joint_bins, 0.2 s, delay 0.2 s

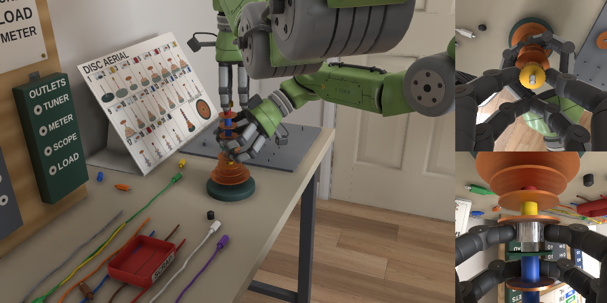R joints 7 9 19 57 86 -89 -151, 597 -51 105, 31 80 -51, -93 36 0, 22, tips 19 -21 130, 18 18 131, -18 10 128, -18 -11 128. L joints -29 40 16 53 54 -140 -144, 577 -81 211, 0 0 -100, 68 -73 0, 21, tips 18 19 146, 18 -17 146, -18 -6 146, -18 5 146. Torso joints 808. Base. Camera -74 488 520, 69 -57 -44, -65 -76 -4

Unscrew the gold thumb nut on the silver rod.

128 127 129 127 128 128 128 40 128 128 128 128 127 128 128 128 128 128 128 128 129 133 131 114 120 140 209 12 128 128 128 128 128 128 128 128 128 128 128 128 128 128 128 128
